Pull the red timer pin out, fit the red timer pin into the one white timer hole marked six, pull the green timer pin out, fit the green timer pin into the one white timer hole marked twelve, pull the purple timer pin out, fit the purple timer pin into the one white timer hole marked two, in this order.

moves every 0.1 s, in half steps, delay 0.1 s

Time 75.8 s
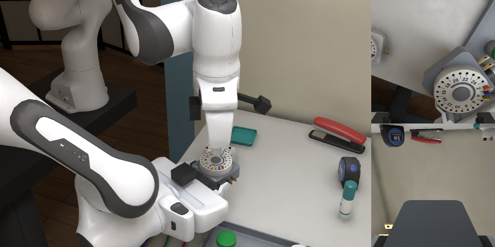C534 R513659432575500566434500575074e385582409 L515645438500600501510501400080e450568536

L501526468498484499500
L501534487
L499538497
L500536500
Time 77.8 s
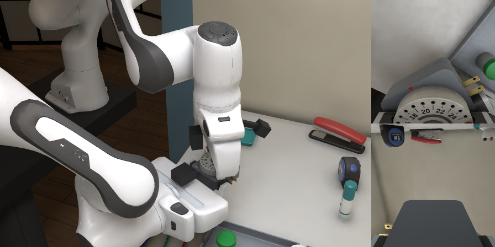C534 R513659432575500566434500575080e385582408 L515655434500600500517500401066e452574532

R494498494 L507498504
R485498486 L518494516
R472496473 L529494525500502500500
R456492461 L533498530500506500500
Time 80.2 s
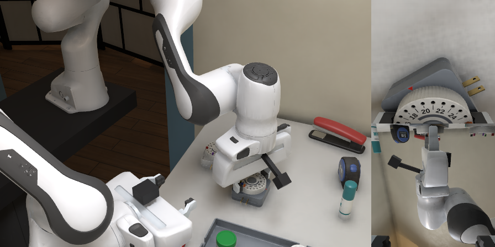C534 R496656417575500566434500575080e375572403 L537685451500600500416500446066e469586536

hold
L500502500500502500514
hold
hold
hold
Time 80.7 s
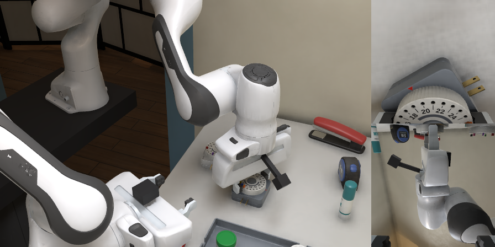C534 R496656417575500566434500575080e375572403 L537685451500600500415500447072e469586536

hold
hold
L500492500
L500480500
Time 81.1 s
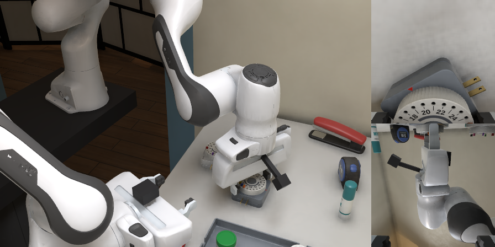C534 R496656417575500566434500575080e375572403 L537684451500600500415500447080e469586537

L500460500
L500440500
L500426500
L500426500
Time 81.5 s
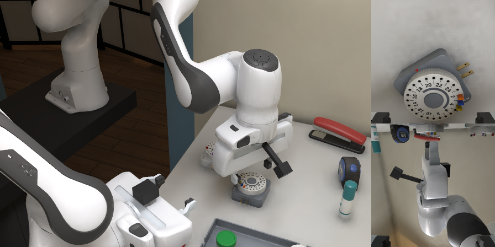C534 R496656417575500566434500575080e375572403 L537672451500600500415500447080e466580539

L500440500
L500458500
L500476500
hold
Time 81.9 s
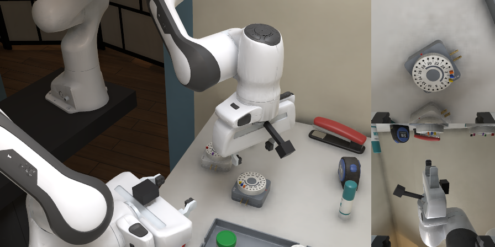C534 R496656417575500566434500575080e375572403 L537662451500600500415500447080e465576541

hold
hold
hold
hold
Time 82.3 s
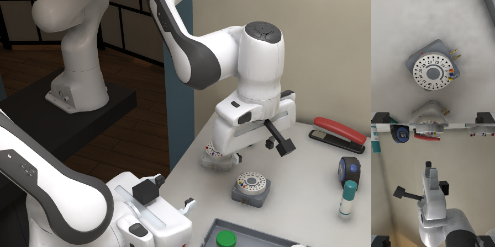C534 R496656417575500566434500575080e375572403 L537662451500600500415500447080e465577541

hold
hold
hold
hold
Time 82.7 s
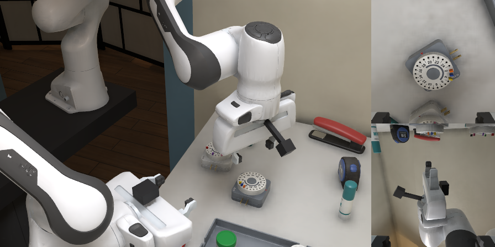C534 R496656417575500566434500575080e375572403 L537662451500600500415500447080e465577541

hold
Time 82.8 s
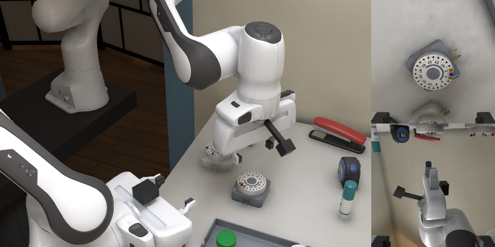C534 R496656417575500566434500575080e375572403 L537662451500600500415500447080e465577541

hold
hold
hold
hold
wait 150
done
